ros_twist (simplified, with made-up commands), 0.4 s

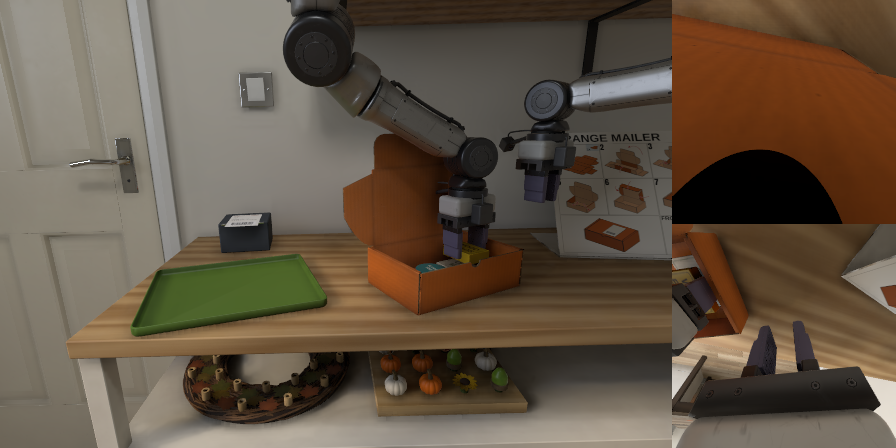R 332 -161 154, 0 1 -100, 48 -88 -1, 24. L 300 -8 60, 0 -1 -100, 42 -91 0, 49. Base. Camera -381 241 288, 97 0 -25, -1 -100 -3

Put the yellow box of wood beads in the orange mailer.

right_twist: {linear: {x: 0.000, y: 0.000, z: 0.000}, angular: {x: 0.00, y: 0.00, z: 0.00}}
right_gripper: {position: 0.024}
left_twist: {linear: {x: -0.001, y: 0.000, z: -0.036}, angular: {x: 0.00, y: 0.00, z: 0.00}}
left_gripper: {position: 0.064}
cmd_vel: {linear: {x: 0.000, y: 0.000}, angular: {z: 0.000}}
